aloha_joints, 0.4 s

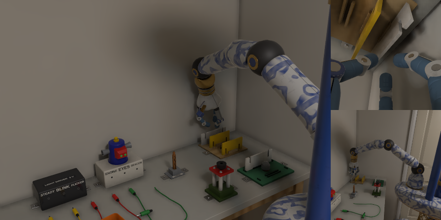R joints -25 51 -6 62 -14 59 2, 676 164 87, 24 -22 -95, 89 44 13, 24, tips 0 -20 147, 17 10 146, -17 10 147. Torso joints 472. Camera -577 492 639, 93 -11 -36, -13 -99 -4
[-0.433, 0.889, -0.112, 1.081, -0.243, 1.032, 0.034, 0.17, 0.000, -0.020, 0.147, 0.017, 0.010, 0.146, -0.017, 0.010, 0.147, 0.472]

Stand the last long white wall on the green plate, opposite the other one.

[-0.444, 0.929, -0.124, 1.121, -0.256, 0.950, 0.067, 0.08, 0.000, -0.013, 0.147, 0.011, 0.006, 0.147, -0.010, 0.006, 0.147, 0.472]
